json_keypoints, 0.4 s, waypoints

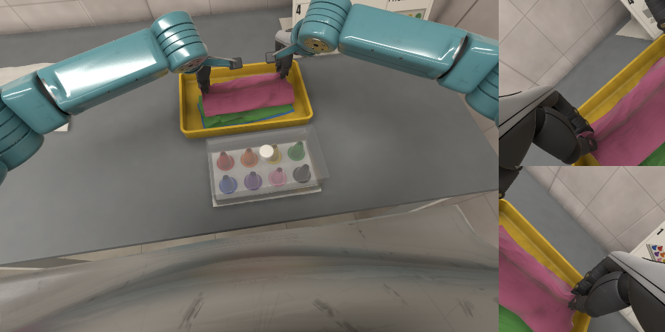R 563 -160 94, 0 0 -100, 100 6 0, 0, tips 17 40 125, 22 51 126, 5 49 125. L 557 36 90, 0 0 -100, -100 -2 0, 0, tips 15 -30 124, 20 -44 123, 5 -41 122. Base. Head -9 66. Camera 118 -9 546, 40 -6 -91, -15 -99 0
{"right": {"points": [564.0, -160.2, 214.0, 553.5, -160.7, 94.1, 573.5, -159.6, 94.0], "thumb": [16.5, 39.8, 125.0], "index": [22.0, 51.1, 125.9], "middle": [5.4, 49.4, 124.8]}, "left": {"points": [557.9, 36.0, 210.2, 547.4, 35.4, 90.2, 567.4, 35.9, 90.1], "thumb": [15.1, -29.5, 123.6], "index": [20.4, -43.7, 123.2], "middle": [5.0, -41.1, 122.0]}, "base": [0.0, 0.0, 0.000], "head": [-0.150, 1.149]}

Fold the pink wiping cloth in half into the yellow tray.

{"right": {"points": [588.1, -160.9, 197.9, 578.1, -161.3, 77.9, 598.0, -160.2, 77.9], "thumb": [18.4, 70.9, 110.2], "index": [18.5, 29.4, 115.0], "middle": [4.6, 41.3, 120.2]}, "left": {"points": [580.9, 35.9, 194.6, 570.6, 35.2, 74.6, 590.6, 35.7, 74.6], "thumb": [17.9, -55.1, 113.9], "index": [18.8, -29.1, 115.3], "middle": [5.0, -37.4, 119.6]}, "base": [0.0, 0.2, 0.000], "head": [-0.151, 1.149]}
